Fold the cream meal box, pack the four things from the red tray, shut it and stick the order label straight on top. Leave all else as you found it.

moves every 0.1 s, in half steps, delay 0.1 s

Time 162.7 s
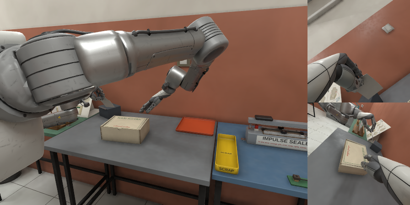C516 R505584471503599486423511562040t530604601i528654605m505666610r481656605e537496388 L425568517532559574475581446000t517458633i524445635m506445635r489448630e323582433

L585490393506476498500t496490497e620550464
L587492396505476497500t496490497e627540459
L595500408503480498500t496490497e624520470
L608514431503486501500t496490496e613494497
L594528454503492501500t496490496e588488502
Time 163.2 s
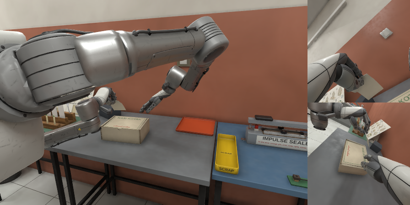C516 R505584471503599487423510562040t530604601i528654605m505666610r481656605e537496388 L449567491517555582489584446000t517458634i524445635m507445635r489448630e354593423

L561540469500498500500t496490496e551498490
L527546475t495490496e518508483
L502544474t495490497e498512482
R485500503 L492538477t495490497
R467508508 L490536478t495490497
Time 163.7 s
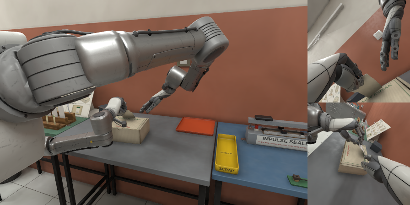C516 R505584471503599487423510562040t530604601i528654605m505666610r481656605e537496388 L461578483515554583490584447000t517458634i524445635m507445635r489448630e366594420

R453514512 L491534479t495490496
R448516515 L492530481t495490496
R460510512 L494522487t495490496
R481504503 L496508493t495490496
R494498499 L498500497t495490497
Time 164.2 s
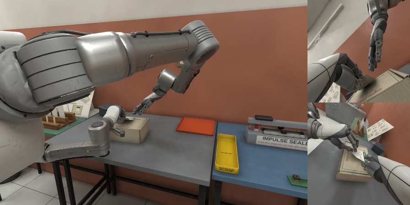C516 R494588475503599486423511562040t530604601i528654605m505666610r481656605e533497393 L459586479516554582490584447000t517458633i524445635m507445635r489448630e363597416

Lt495490497i500506498
Lt495490497
Lt495490496
Lt495490496m499504498
R496498501 L496498501t495490496
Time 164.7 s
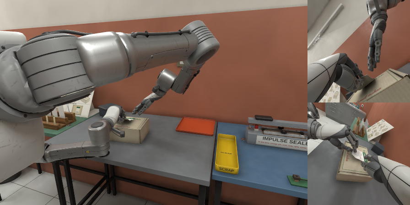C516 R494588475503599487423510562040t530604601i528654605m505666610r481656605e533497393 L460586479515555582489584446000t517458634i525446635m507445635r489448630e363597416

L496500501t495490496
Lt495490496
L497498499t495490497
Lt495489497
R492498496 Lt495489497
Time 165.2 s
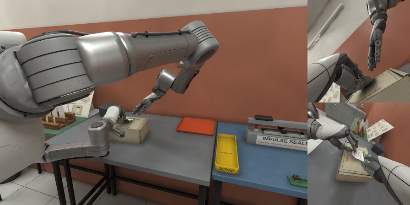C516 R494588475502599487423510562040t530604601i528654605m505666610r481656605e532498393 L459586479515555582489584446000t517458634i525446635m506446634r489448630e363597416

R472506483 L496504498t495489496
R454516471 L498510497t496491497
R458528470 L497514495t496493498i499504499m500503499
R473534477 L497512495t496493498
R488534486 Lt496493498i498505498
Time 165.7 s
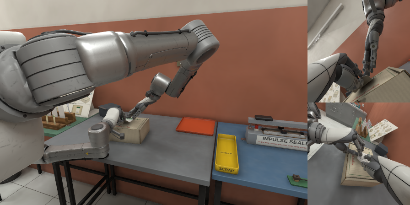C516 R486593470503599487423511563040t530604601i528654605m505666610r481656605e532497393 L459589478515554582490584447000t517458634i525445635m506446635r489448630e362597415

R496528493 L498502501t496493498
R498514497 Lt497492497
R498506497m499498503 Lt497492497
Rm499497504 L498496497t496490496
Lt497488496
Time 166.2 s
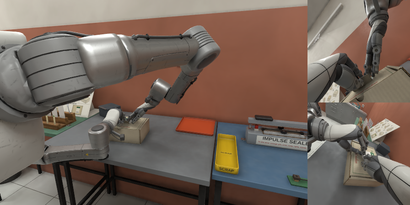C516 R486597469502599487423509563041t530604601i528654605m505668607r481656605e533501393 L459590479515555582489584446000t517460634i524447635m506446635r489447631e362597415

Rm499498503 L498496497t497486495i499505498r500502499
R498504497m499497503 Lt497487495
R499506498m499498503 Lt497486495m500503498
Rm499497503 Lt496487495
Rm499496504 Lt496487496
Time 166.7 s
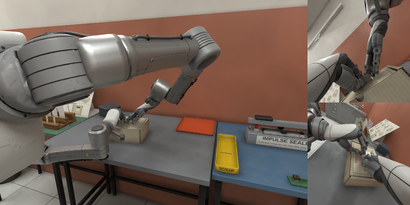C516 R486598469501599488423508563041t530604601i528654605m505669607r481657605e534502393 L459590479515555582489584446000t517459634i524447635m506446635r488447631e362597415

Rm498496504 Lt496487496m500503499
Rm498493507 Lt496487496
Rm498494507 Lt497490497i500504499m500502499
L498496497t499497499i500501499m500501499r500501500
L497494495t500501500i499500500m500500499r500499500
Rm498494507 Li499499500m500499500
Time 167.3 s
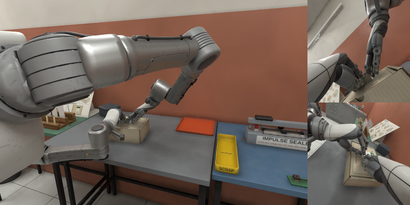C516 R486598469501599488422508563041t530604601i528654605m505668607r481657605e534502393 L459590478515555582489584446000t517460635i525446635m507446635r488447631e362597415

Rm498493508 L497494495t500500499i500498500m500498500r500498500
L496494493t500500499m500498500r500498500
Rm498492509 Lt500501499i500496500m500496500r500497500
Rm497492509 L497496495t500503499i500491500m500491500r500491500
Rm497491509 L497496495t499504499i501490501m500490501r500489500
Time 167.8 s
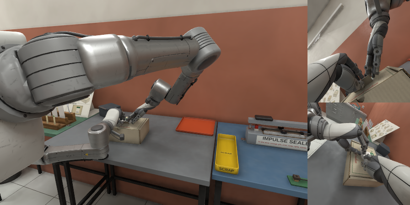C516 R485598469501599488422508562040t530604601i528654605m506667608r481657605e534502393 L459589478516554582489584447004t516465635i524444635m507444634r488444631e362598414

Rm496491509 Lt500503499
Rm496491510 L496496493
hold
R501504497 Li500499500
Rm495491509 L497496495t500498499
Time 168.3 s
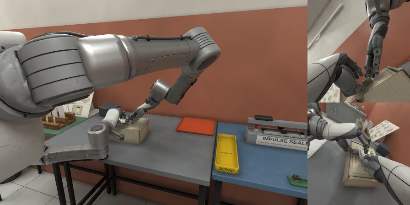C516 R485597469501599489422508562040t530604601i528654605m506666609r481656605e534502393 L459589477516554582490584447020t515470634i525434636m507434635r488433631e362598414

hold
Rm495491509 L497496495t501497500
L496496493
Rm494491509 Lt501497500
L497496495t501497499
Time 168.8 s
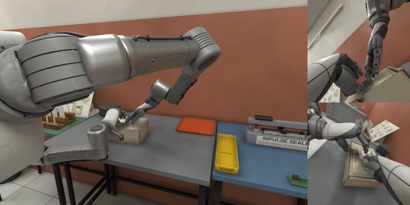C516 R485597469501599489422507562040t530604601i528654605m506666610r481656605e534502392 L459589477516554582490584447019t515469634i525434636m507434635r488433631e362598414

Rm494491510 L497496495t501497499
hold
L497496495
hold
Rm494490510 L497496495t501497500
hold
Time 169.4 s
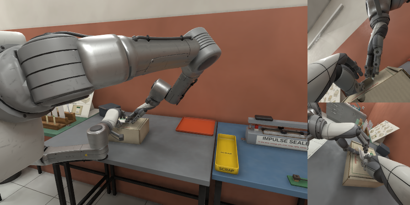C516 R485597469500599489422507562040t530604601i528654605m505666610r481656605e534502392 L459589477516554582490584447018t515468634i525434636m507434635r488433631e362598414

hold
Rm494490509 L498498497
hold
Rm494492507
Rm494491508 L498498497
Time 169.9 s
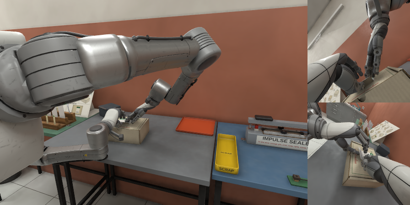C516 R485597469500599489422507562039t530604601i528654605m505665610r481656605e534502392 L459589476516554582490584447017t516467634i525434636m507434635r488433631e362598414

Lt500499500
Lt500501500
Rm495491509 Lt500501500
Lt500499500
Lt500499500
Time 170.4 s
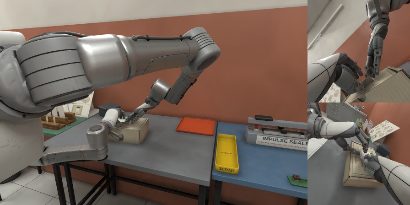C516 R485597469501599489422508562040t530604601i528654605m504666609r481656605e534502393 L458588476516554582489584447016t516466634i525434636m507434635r488433631e362598413

Rm495491510
Rm495489511
Rm495490510 L499500498
hold
hold
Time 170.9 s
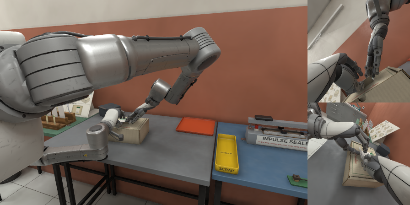C516 R485597469501599489422508562040t530604601i528654605m504665610r481656605e534502393 L459589476516554582489584447015t516466634i525434636m507434635r488433631e362598413

hold
R502500506m496491510 L494494480t499503500i500496500m500496500r500496500e497500499
R501496516 L488486460t499507500i500493500m500493500r500493500
R497496528 L481478446t498510500i500490500m500490500r500490500
R494500535m494492508 L467474440498502501500t498511500i500490500m500489500r500489500
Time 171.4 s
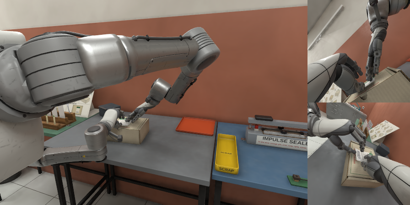C516 R485597470501599488422508562039t530604601i528654605m506663613r481656605e533502394 L458587471516554582489584447022t515468634i525430635m507430635r488430631e361599412

R492504532m494492507 L427476459492508503500t498511500i500489500m500489500r500489500e432512485
R492504520m494493506 L386484484483512504500t498511500i500489500m500489500r500489500e384506495
R488506496m494494504 L364488497480516506500t498511500i500489500m500489500r500489500e357494499
R487508470m494496503 L360488502480518506500t498510500i500490500m500490500r500490500e346480499
R488508457m496498502 L361490501480518506500e341462500
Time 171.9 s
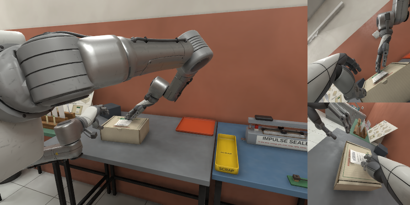C516 R484596476500599489422507562036t530604601i528654605m503659617r481656605e530503397 L435583462521564574482577439057t513486634i525413636m507413635r488412631e338601408

R488504453m499500500 L372488499483516507500e347448498
R485502452m501499501 L421490497491508504500e407462497
R488502453m503499501 L474496498
R492502455m504499501 L500500500
R493500457m505499501 L503500501
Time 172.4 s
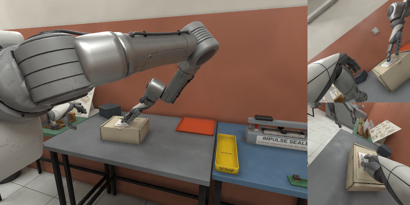C516 R480596465502599488423509563039t530604601i528654605m497664612r481656605e533498393 L410581462527573563471568433069t512492634i525406636m507406635r488406631e307592407

R491490461 L500498500500500500500
R491474468m505498503 L499498498
R505450482500500500500m505501500
R524432496503504501500m503502498
R562432507508508502500
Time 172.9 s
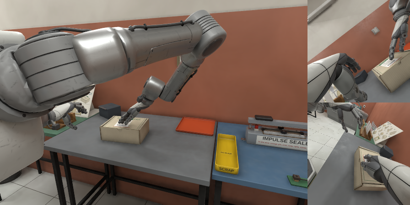C516 R479591456502599488423510563039t530604601i528654605m504663613r481656605e536491388 L410581462526573563471568433069t512492634i525406636m507406635r488406631e307592407

R594438515513514501500m500501498
R609442516516516502500
R604446515514514503500
R564468510507510500500
R519488504
